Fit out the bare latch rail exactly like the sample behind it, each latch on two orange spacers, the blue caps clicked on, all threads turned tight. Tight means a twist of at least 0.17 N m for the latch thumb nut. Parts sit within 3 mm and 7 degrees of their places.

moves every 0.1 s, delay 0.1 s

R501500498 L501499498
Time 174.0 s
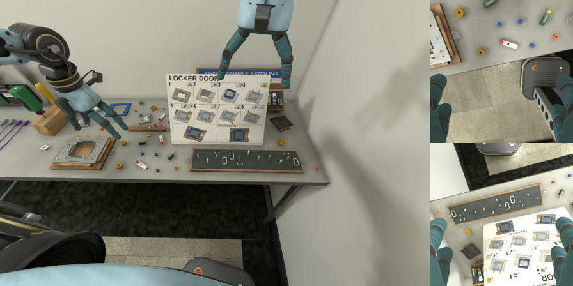C550 R520543329500600500403500525111t519434631i519566631m481566631r481434631e563505267 L416587334500600500597500475112t519566631i519434631m481434631r481566631e391510264

L500499499500499500500
L496497500501496499500
L489496503502490497500e492509496
L481494506503483495500e486516492
L474494508504476492500e481524490
L467495510504470489500e478532489
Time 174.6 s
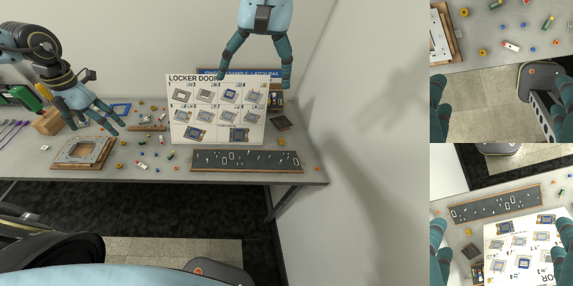C550 R520543329500600500403500525111t519434631i519566631m481566631r481434631e562505267 L412586335503600502599497484112t519566631i519434631m481434631r481566631e389512262

L464500511502464486500e476541490
L465506512500460484500e477548495
L470514514496458482500e480555502
L479521517492457480500e485560510
L492527522488459479500e492561522
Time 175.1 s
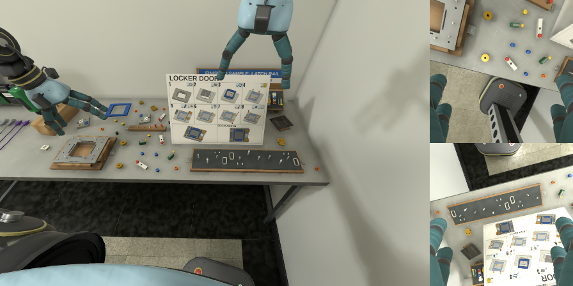C550 R520543329500600500403500525111t519434631i519566631m481566631r481434631e563505267 L399586341521597510591477535112t519566631i519434631m481434631r481566631e380529259

L506529528485462480500e501558534
Re497501501 L522526533481465483500e511551545
L534519538479469487500e520542553
L545506542479473492500e529527560
L551492543479476497500e537511562
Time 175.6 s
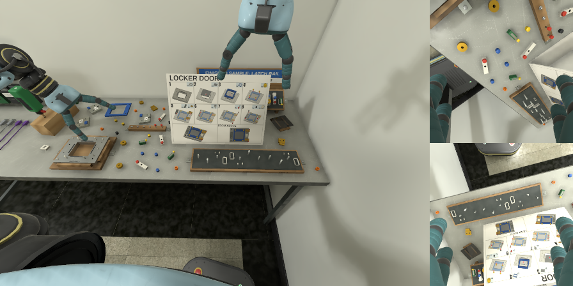C550 R520543329500600500403500526111t519434631i519566631m481566631r481434631e563505267 L401597352543590506550471582112t519566631i519434631m481434631r481566631e381552272

L552478542481477503500e541494559
L549464538484478508500e544481555
Re498501502 L543452534488479512500e545470546
L536444528492479514500e544465538
L528440522495479515500e542460529
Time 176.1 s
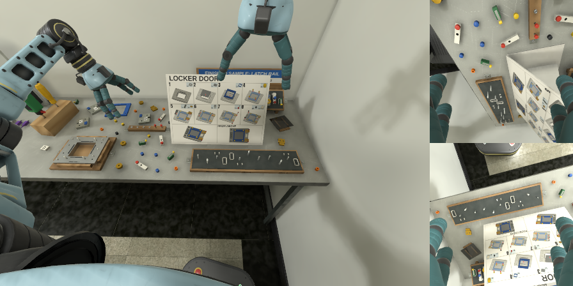C550 R520544329500600500403500526111t519434631i519566631m481566631r481434631e563505266 L421589369540592496519496598112t519566631i519434631m481434631r481566631e397550295

L521439516498480515500e538460520
L515443510500482514500e532463512
L510451506501485511500e528469509
L507463502502489508500
L504476500502493505500
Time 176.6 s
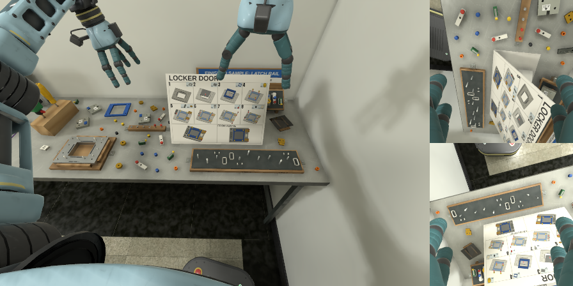C550 R520543329500600500403500525111t519434631i519566631m481566631r481434631e562505267 L429565377522598500491502600112t519566631i519434631m481434631r481566631e411534304

L503488499
hold
hold
L501499498
hold
Rt500501500i500499500m500499500r500501500
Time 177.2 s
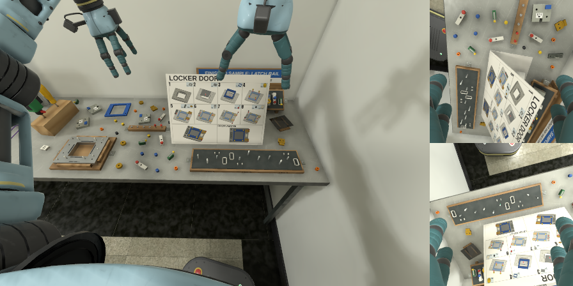C550 R520543329500600500403500525111t519434631i519566631m481566631r481434631e563505267 L430560378517598503485500599112t519566631i519434631m481434631r481566631e414531304

R509500498499498500500t500512500i500488500m500488500r500512500
R521501498497494501500
R538504499494490501500t500511499i500489499m500489499r500511499
R553506499492486502500t500511499i500490499m500490499r500510499
R563510501489481501500t500512500i500489500m500489500r500511500e525514506
R566515502487477501500t500513500i500488500m500488500r500512500e518518510
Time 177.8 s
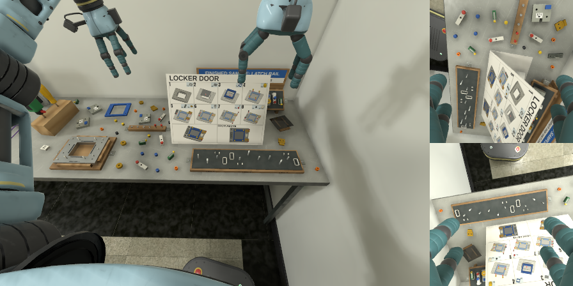C550 R530544329499600495401500516085t519450631i519552631m481552631r481448631e570507267 L430560378517598503485500599112t519566631i519434631m481434631r481566631e414531304

R565520504485474499500t500513500i500488500m500488500r500512500e507523515
R563523505484472498500t500512500i500488500m500488500r500512500e499525518
R561528506483471496500t500512500i500488500m500488500r500512500e487522518
R559533506483471495500t500512500i500488500m500488500r500512500e479520517
R557536505484471493500t500505500i500488500m500488500r500512500e478522517
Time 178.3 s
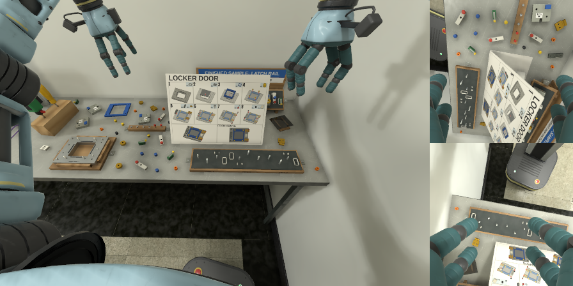C550 R557553331505596474402499479048t519469631i519534631m481534631r481466631e574515272 L430559378517598503485500599112t519566631i519434631m481434631r481566631e413531304

R554538505485471492500t500505500i500493500m500493500r500505500e482529517
R551541504486470491500t500503500i500495500m500495500r500505500e493532516
R549545504487470490500t500504500i500495499m500495499r500506499e502533513
R546550503488470489500t500512496i500481494m500481494r500520494e511530510
R542554502488470487500t500505499i500492498m500492498r500508498e515529506
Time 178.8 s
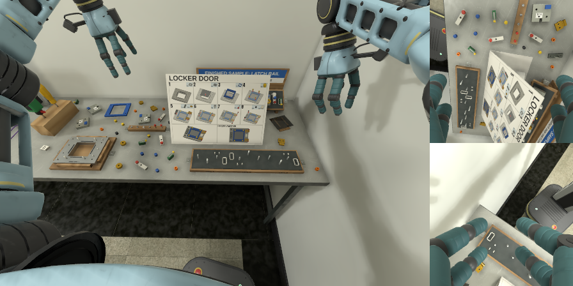C550 R580569333528587460419499441028t519478631i519523631m481523631r481477631e570525278 L430560378517598503485500599112t519566631i519434631m481434631r481566631e413531304

R538556502490470486500t500497501i500503501m500503501r500497501e516525505
R535558501491470486500e517524503
R531560500492470485500e517524501
R526563499493470485500e517528501
R522565499495471485500e517533500
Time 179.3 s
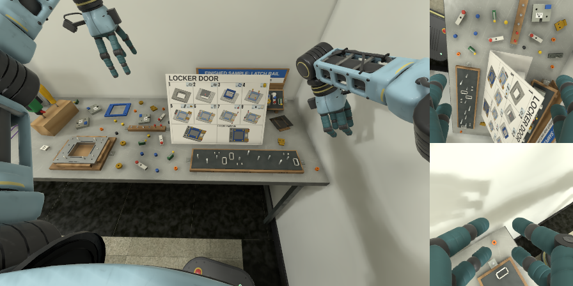C550 R597593334560572465450500413024t519479631i519520631m481520631r481480631e577535279 L430560378517598503485500599112t519566631i519434631m481434631r481566631e413531304

R519567498496472485500e515538499
R515568498498475487500e512545499 Le504501502
R511568498499478488500e508551497
R507561498500483491500e502548497
R504551497500487493500e498543497
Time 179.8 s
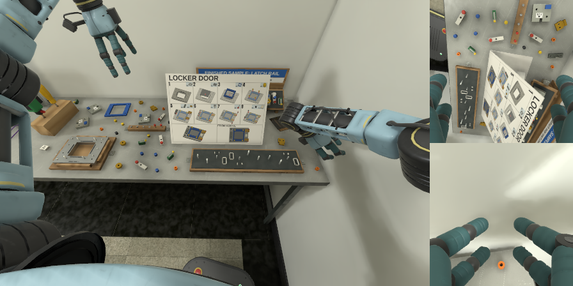C550 R605620335582556487485500401026t519479631i519521631m481521631r481479631e583551279 L430559378517598503485500599112t519566631i519434631m481434631r481566631e413531304

R502535498500491496500
R500519498
hold
R500502499501499500500
hold
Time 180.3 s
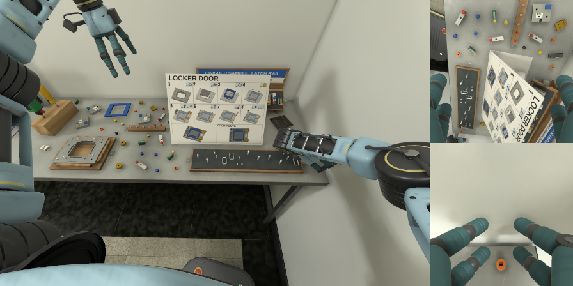C550 R606634334587550497497499400026t519479631i519521631m481521631r481479631e583562278 L430559378517598503485500599112t519566631i519434631m481434631r481566631e413531304

hold
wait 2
R501499497
R502498497
hold
R501499498
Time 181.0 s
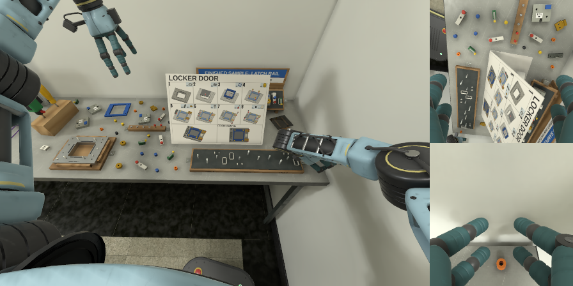C550 R606634334587550498498500400026t519479631i519521631m481521631r481479631e584562278 L430559378517598503485500599112t519566631i519434631m481434631r481566631e413531304

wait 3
R501502499
R501504499
R501506499
R501507498e497510499
R500507498e497511499
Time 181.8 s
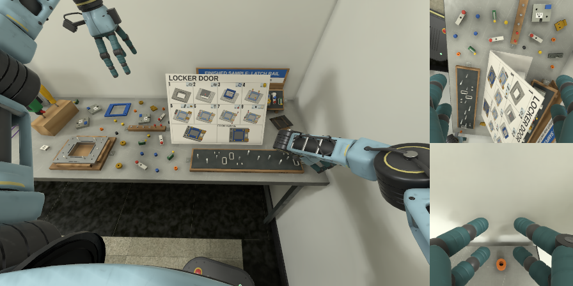C550 R607635334587550498497500400026t519479631i519521631m481521631r481479631e583563278 L430559378517598503485500599112t519566631i519434631m481434631r481566631e413531304

R501507498e497511499
R501507499e496510499
R501507499e496510499
R501506499
R500507498
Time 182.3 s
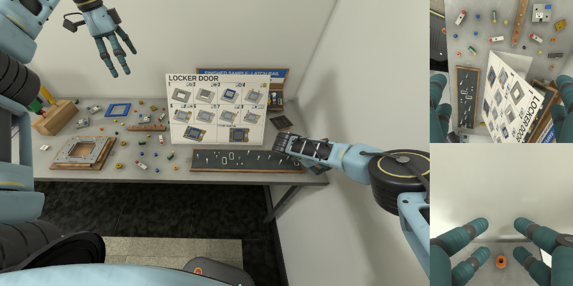C550 R607639334587550498497500400026t519479631i519521631m481521631r481479631e582567277 L430559378517598503485500599112t519566631i519434631m481434631r481566631e413531304

R500507498
R501507499
R501507499
R501507498
R500506498
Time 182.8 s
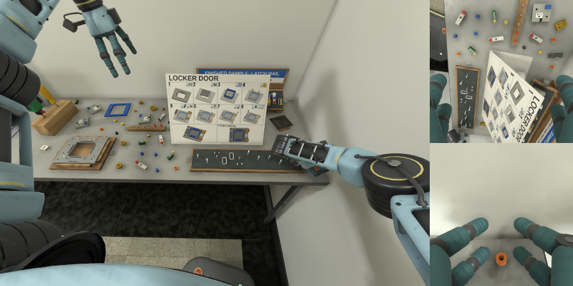C550 R607641334587550498497500400026t519479631i519521631m481521631r481479631e581569277 L430559378517598503485500599112t519566631i519434631m481434631r481566631e413531304

R500506498
R500507499
R501507499
hold
hold
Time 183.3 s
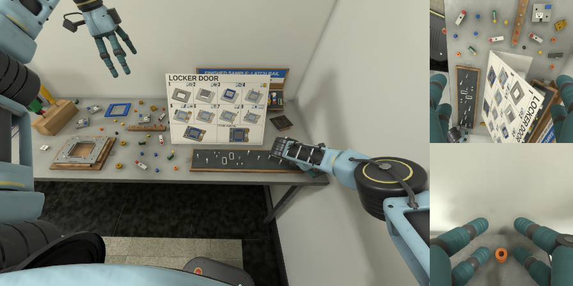C550 R607645334587550498497500400026t519479631i519521631m481521631r481479631e579572277 L430559378517598503485500599112t519566631i519434631m481434631r481566631e413531304

R501499498
hold
hold
hold
hold
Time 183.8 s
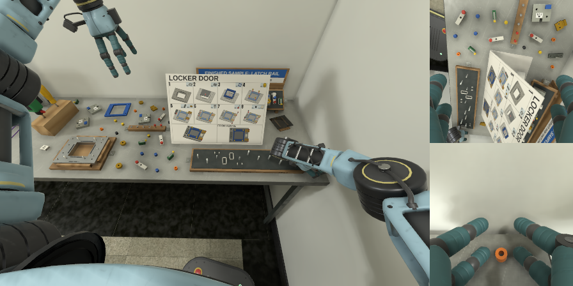C550 R607645334587550498498500400026t519479631i519521631m481521631r481479631e579572277 L430559378517598503485500599112t519566631i519434631m481434631r481566631e414531304

hold
Rt500505500i500495500m500495500r500504500 Lt500492500i500508500m500508500r500492500
Lt500488500i500512500m500512500r500488500
Rt500505500r500505500 Lt500489500i500512500m500512500r500488500
Rt500505500i500495500m500495500r500505500 Lt500489500i500511500m500511500r500489500
Rt500505500i500495500m500495500r500505500 Lt500489500i500511500m500511500r500489500
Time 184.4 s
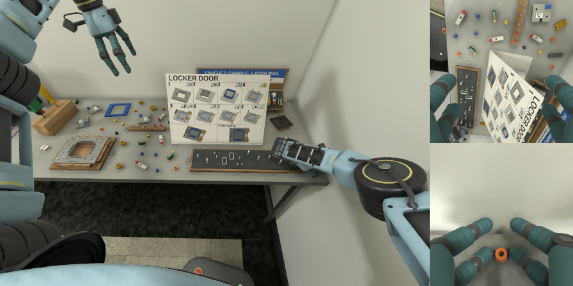C550 R607645334587550498498500400016t519484631i519517631m481517631r481483631e579572277 L430559378517598503485500599092t519554631i519446631m481446631r481554631e413531304

Rt500505500i500495500r500505500 Lt500489500i500511500m500511500r500489500
Rt500505500i500495500m500495500r500505500 Lt500489500i500511500m500511500r500489500
Rt500505500i500495500m500501500r500499500 Lt500489500i500511500m500511500r500489500
Rt500505500i500495500m500501500r500499500 Lt500489500i500511500m500511500r500489500
Rt500505500i500495500 Lt500488500i500511500m500511500r500489500
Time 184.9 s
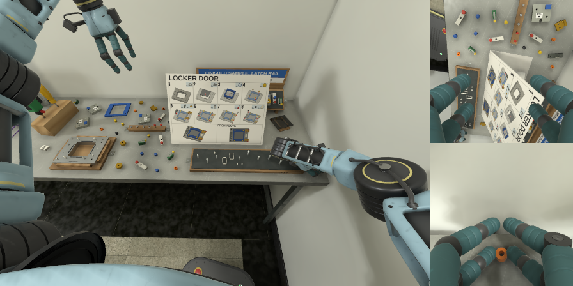C550 R607645334587550498498500400001t519492631i519509631m481514632r481486632e579572277 L430559378517598503485500599058t519536631i519461631m481461631r481539631e414531304

Rt500501499i500499499m500498499r500502499 Lt500488500i500512500m500512500r500488500
Rt500504498i500494498m500492498r500508498 Lt500494500i500512500m500512500r500488500
Ri500495498 Lt500494500i500506500m500506500r500494500
Ri500494498m500493498 Li500506499m500506499r500494499
Ri500495498 Lt500495498i500506498m500506498r500494498
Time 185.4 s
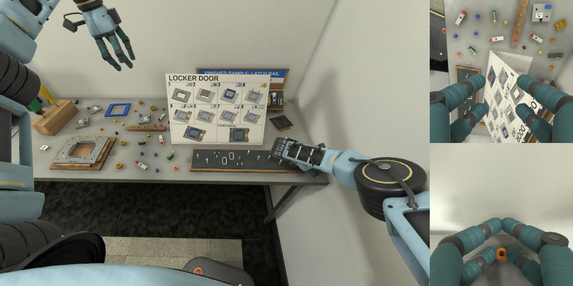C550 R607645334587550498498500400000t519494631i519507631m481513631r481487631e579572277 L430559378517598503485500599032t519524632i519475632m481475632r481525632e413531304

Lt500499500i500503500m500503500r500497500
R501498499 L500500497
R501494498 L498501493
R500486498t500503499i500496498 L495503488
R497472495 L492507483500499499500
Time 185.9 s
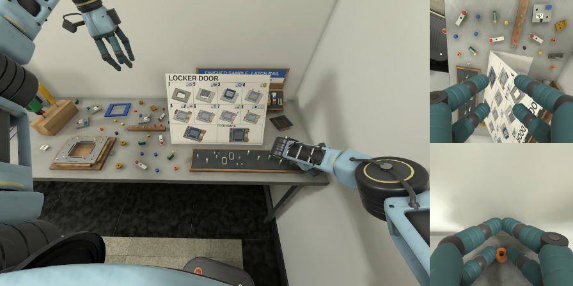C550 R607644334587550498498500400000t519494631i519507631m481513631r481487632e579571277 L429560377517598503485500599026t519521631i519479631m481479631r481521631e413531303

R492461491 L491511481
R483460482t500502499 L491516481500499498500
R475468475i500496498 L492519483
R473480473 L493521484500499499500
R477491476 L494522486500498499500
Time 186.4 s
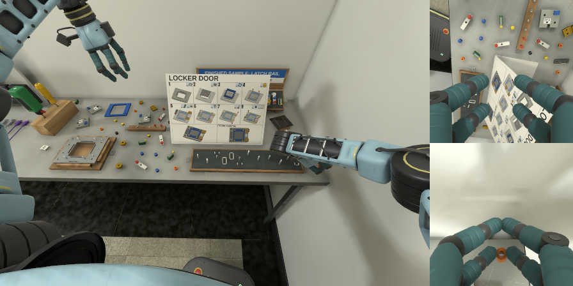C550 R600630329586550499498500400000t519494631i519507631m481513631r481487632e588561276 L425566371519598503484500599026t519521631i519479631m481479631r481521631e402536298

R486497484 L495523488
L495524489500499498500
L496525490500499498500
R500500498500501500500 L496525491
L497525492500499499500
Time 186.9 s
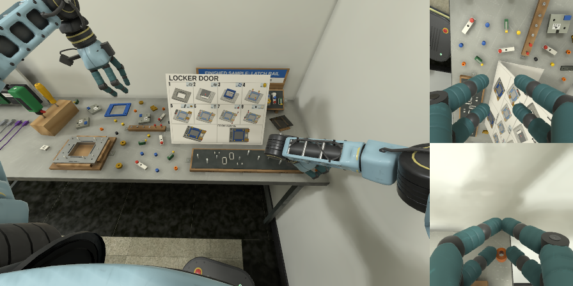C550 R596629324587550498498500400000t519494631i519507631m481513631r481487632e589560276 L423576366521598504482500598026t519521631i519479631m481479631r481521631e394541292

L497525492500499499500
L497525493
Ri500497499 L498526493500499499500
L498526494501499499500
L498526495501498498500
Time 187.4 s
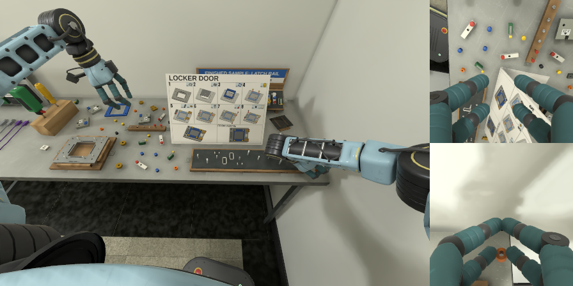C550 R596629324587550498497500400000t519494631i519507631m481513631r481487632e589560276 L422586364522598504481500598026t519521631i519479631m481479631r481521631e390545289

L499526495
L499526496
Ri500497498 L499526496500499499500
L500526497
L500526497500498499500
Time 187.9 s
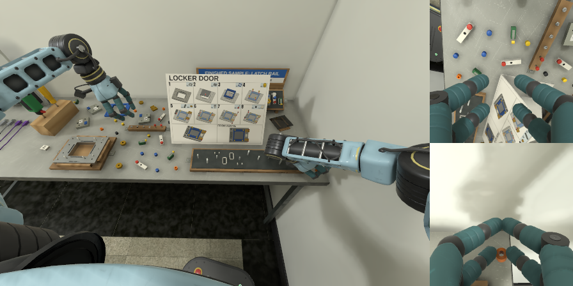C550 R596629324587550498497500400000t519494631i519508631m481513631r481487632e589560276 L421599363524597505479500598026t519521631i519479631m481479631r481521631e388548286

L500525497
L500521497501499499500
L500515498501499499500
L501508498
L501503498
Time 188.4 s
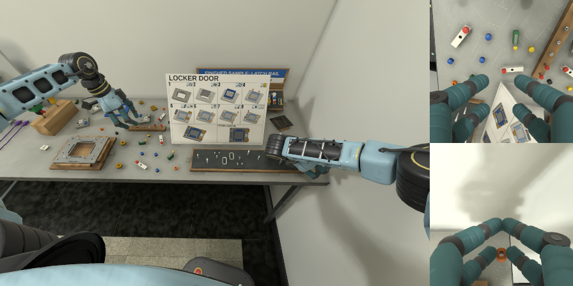C550 R596629324587550498497500400000t519494631i519508630m481513631r481487632e589560276 L421608363525597506477500597026t519521631i519479631m481479631r481521631e387550285

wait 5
L501498498
Ri500496499
hold
hold
L501499498 B500501499
B502506497
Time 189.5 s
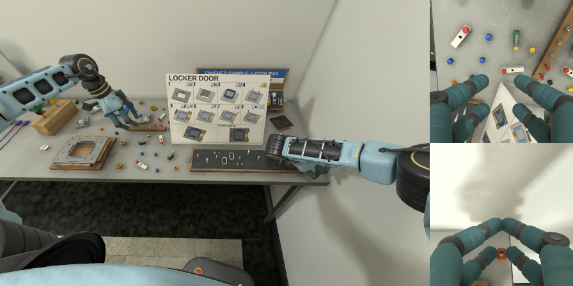C550 R596629324587550498497500400000t519494631i519508631m481513631r481487632e589560276 L421609362525597506477500597026t519521631i519479631m481479631r481521631e387551285

B504515493
B507524488
R497499501 B510533483
B512541480
B514547477
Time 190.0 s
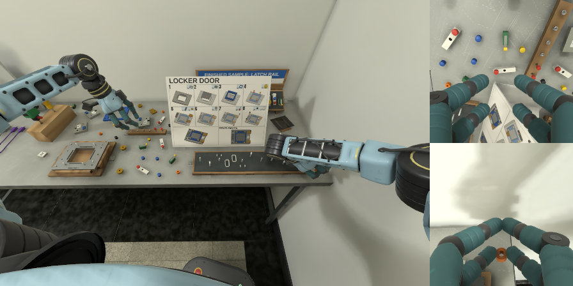C550 R595629325586550498497500400000t519494631i519507631m481513631r481487632e588560277 L420608363525597506477499597026t519521631i519479631m481479631r481521631e386551286

B516552474
B517556472
B517558471
B517558470
B518557471
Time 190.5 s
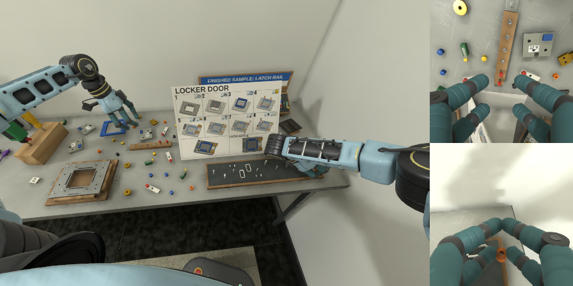C550 R595629325587550498497500400000t519494631i519507631m481513631r481487632e589560276 L421609362525597506477500597026t519521631i519479631m481479631r481521631e387551285

B517555472
B515551474
B513546477
B512540480
B510532484
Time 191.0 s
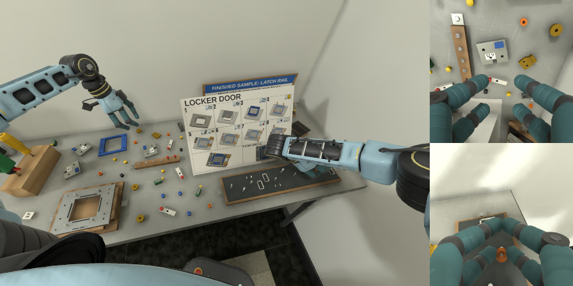C550 R596629324587550497497500400000t519494631i519507631m481513631r481487632e590560275 L421609362525597506477500597026t519521631i519479631m481479631r481521631e388551284

B507523488
B504514493
hold
hold
hold
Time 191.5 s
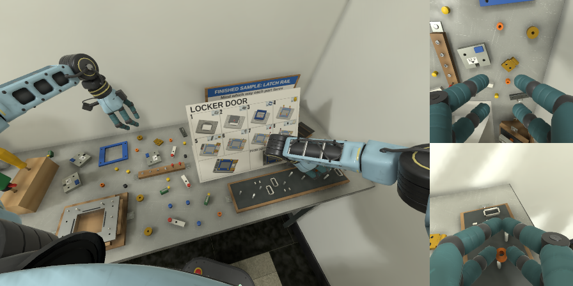C550 R596629324587550497497500400000t519494631i519507631m481513631r481487632e590560275 L422609362525597506477500597026t519521631i519479631m481479631r481521631e388550284

hold
hold
Rt500501499
hold
L502498498
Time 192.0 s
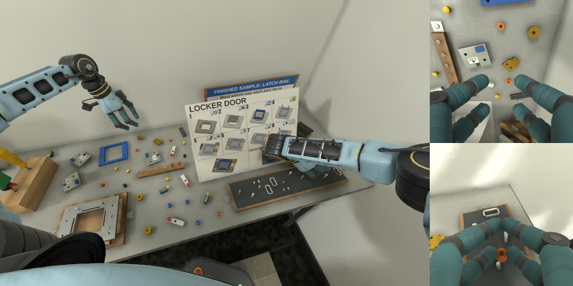C550 R595629324587550497497500400000t519494631i519507631m481513631r481487632e589560276 L421609362525597506477500597026t519521631i519479631m481479631r481521631e387551284

Rt500502499
hold
hold
R499500499 L499501499
R495501501 L495512497
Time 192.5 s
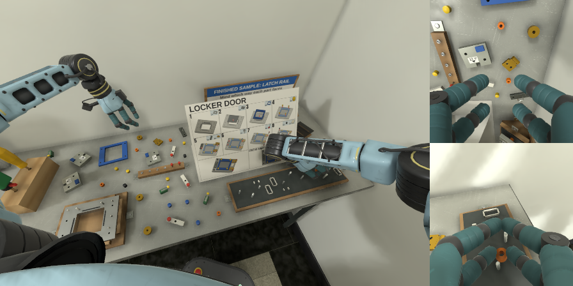C550 R595629324587550498497500400000t519494630i519507631m481513631r481487632e589560276 L421609362525597506477500597026t519521631i519479631m481479631r481521631e387551285

R491503503500499500500 L490527495
R490507503500498500500 L489548494500499500500
R492510502 L490563495
R496509501 L493562496500498500500
L496551497
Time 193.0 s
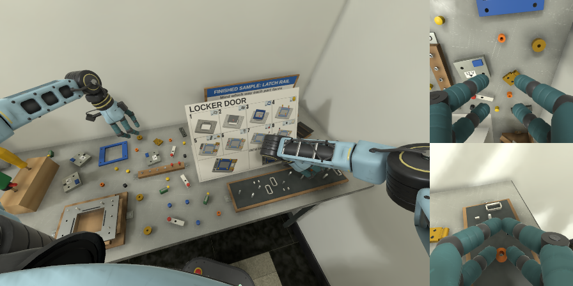C550 R592631326587550499498500400000t519494630i519507631m481513631r481487632e586562277 L417622361525597506476500597026t519521631i519479631m481479631r481521631e387554285

L499531497
L500515498
hold
hold
hold
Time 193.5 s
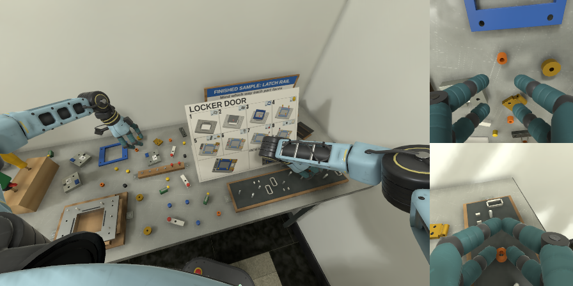C550 R592633326587550499499500400000t519494630i519507631m481513631r481487632e585563277 L416636361525597506475500597026t519521631i519479631m481479631r481521631e389557286

hold
R503500498
R505500498
R507500498
R508501498
R508501498
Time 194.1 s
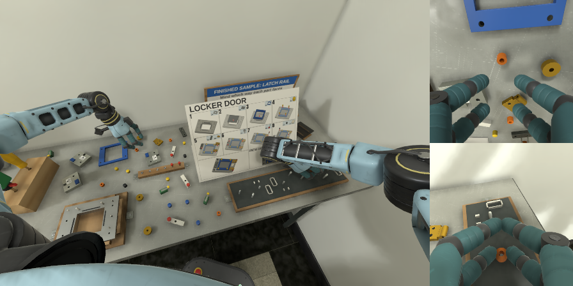C550 R593633326587550499499500400000t519494630i519507631m481513631r481487632e586563277 L416636361525597506475500597026t519521631i519479631m481479631r481521631e389557286

R506503498
R504504499
R502506499
R501507499
R500507499
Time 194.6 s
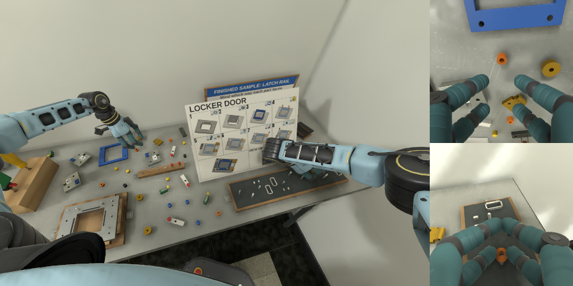C550 R595634326587550499499500400000t519494630i519507631m481513631r481487632e587563276 L416636361525597506475500597026t519521631i519479631m481479631r481521631e389557286

R501507499
R501507498
R501507498
R500507499
R500507499
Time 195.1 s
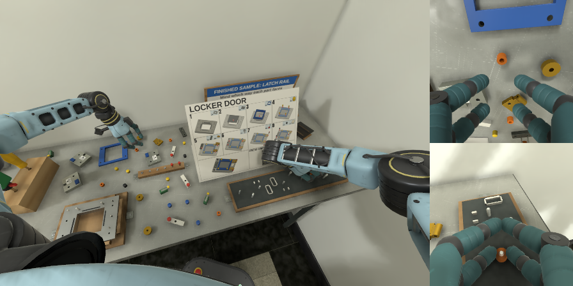C550 R595638326587550499499500400000t519494630i519507631m481513631r481487632e585565276 L416636361525597506475500597026t519521631i519479631m481479631r481521631e389557286

R500507499
R501507498
R501505498
hold
hold
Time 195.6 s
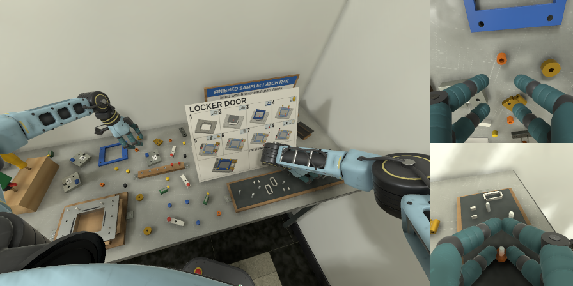C550 R595640326587550499499500400000t519494630i519507631m481513631r481487632e584568276 L416636361525597506475500597026t519521631i519479631m481479631r481521631e389557286

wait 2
Rm500494498
R501500499t500499500i500501499m500497498r500503498
Rt500491500i500508500m500503499r500497499
Rt500485501i500514501m500508500r500492500
Ri500513501m500508500r500492500
R500499499m500508500r500492500
R501497499r500494500
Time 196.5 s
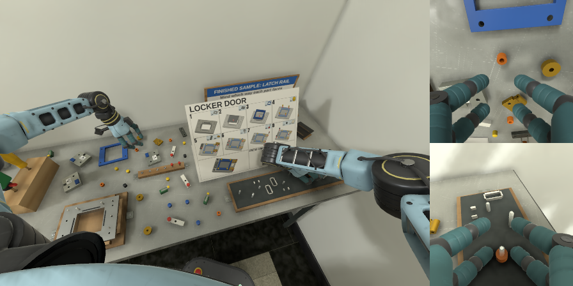C550 R595640326587550499499500400023t519480631i519519631m481519631r481481631e584568276 L416636361525597506475500597026t519521631i519479631m481479631r481521631e389557286

R501493499i500501500m500502500r500495500
R501485498500500501500m500499500r500499500
R496477496500499503500r500501500
R478472489500496511500r500502500
R457471481499492519500
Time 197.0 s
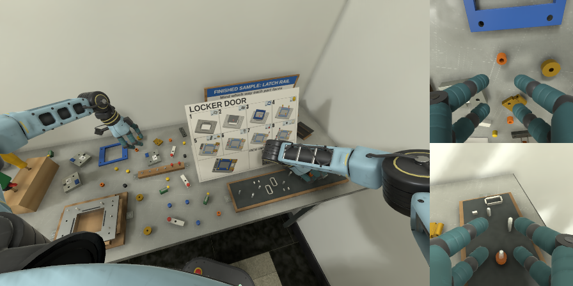C550 R594635325585552500500500400026t519479632i519522631m481521631r481477631e586565276 L416636361525597506475500597026t519521631i519479631m481479631r481521631e389557286

R439478473499490526500e521477492
R429486469498489528500e514485494
R425493467496489529500
R424497467495489530500
R423498467494489530500
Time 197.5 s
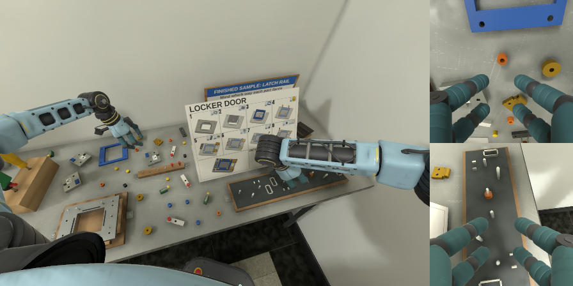C550 R567629315561579510515501401026t519479632i519522631m481521631r481478631e594557273 L416636361525597506475500597026t519521631i519479631m481479631r481521631e389557286

R423499467493488530500
R423499467492488529500
R423499467491488529500
R423499468489488529500
R423500468488488529500
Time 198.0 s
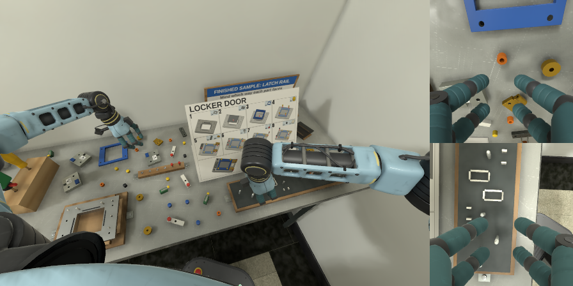C550 R534629302522597508532500405026t519479632i519522631m481521631r481478631e593560273 L416636361525597506475500597026t519521631i519479631m481479631r481521631e389557286

R423504468488489529500e483522504
R426509470488489528500
R441516475489490524500
R458521482491492519500 L501499498
R477518490494496512500
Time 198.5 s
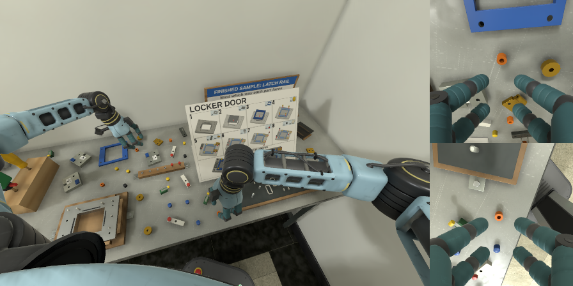C550 R504633290485599492547499412026t519479632i519522631m481521631r481479631e586570275 L416637361525597506475500597026t519521631i519479631m481479631r481521631e389557286

R490511495497498507500
hold
hold
hold
hold
R500501499
